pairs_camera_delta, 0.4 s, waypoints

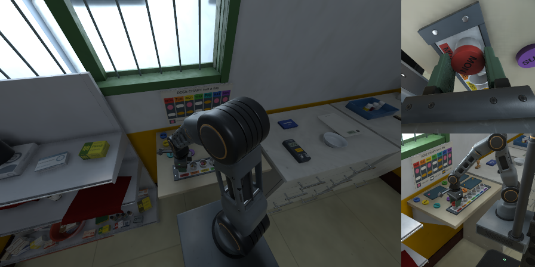R -90 161 679, 0 69 72, -4 -72 69, 45. Base. Camera 649, 0 -69 -72

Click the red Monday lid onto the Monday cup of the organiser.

position x=+0 y=+1 z=+3 rotation rx=+0.0 ry=+0.0 rz=+0.1 grip=-10 | base forward=+0 left=+0 turn_left=+0.0
